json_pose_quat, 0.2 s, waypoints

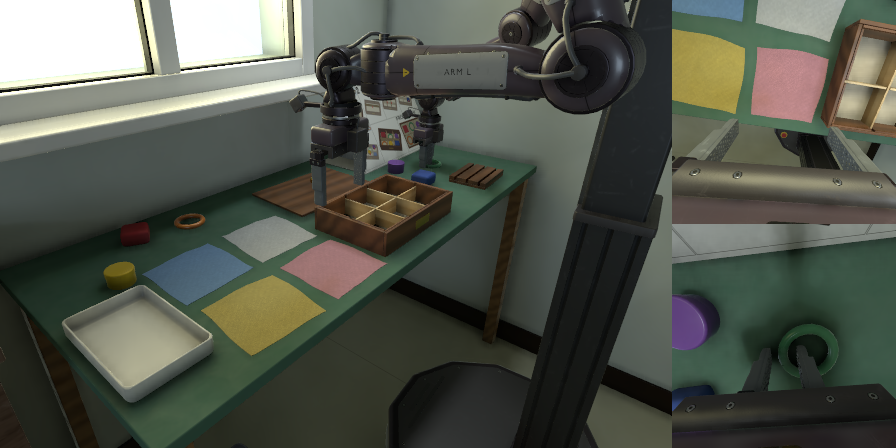R 445 -447 17, 0 0 -100, -7 -100 0, 30. L 308 220 180, 0 0 -100, 0 -100 0, 110. Base. Camera -126 826 482, 53 -72 -45, -81 -59 0
{"right": {"position": [0.445, -0.447, 0.017], "rotation": [0.001, -0.999, 0.037, 0.001], "gripper": 0.030}, "left": {"position": [0.308, 0.220, 0.180], "rotation": [0.000, -1.000, 0.000, 0.001], "gripper": 0.110}, "base": [0.000, 0.000, 0.000]}

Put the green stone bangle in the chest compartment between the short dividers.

{"right": {"position": [0.446, -0.447, 0.016], "gripper": 0.026}, "left": {"rotation": [0.000, -1.000, 0.000, 0.000]}}
